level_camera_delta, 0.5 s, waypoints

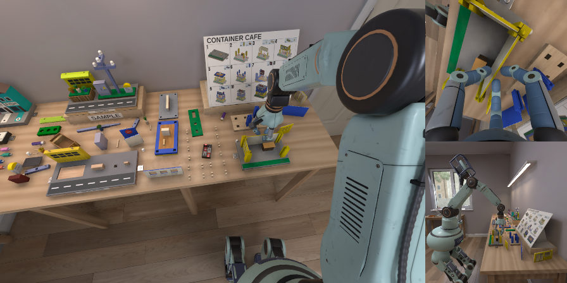R 205 603 420, 0 100 -4, -11 4 99, 19, tips 0 -18 147, 16 9 146, -15 9 146. Base. Camera 1448, 0 84 54, 100 0 0

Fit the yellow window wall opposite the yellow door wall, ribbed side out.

R574459540503482500504t500498499i502501500m498501500
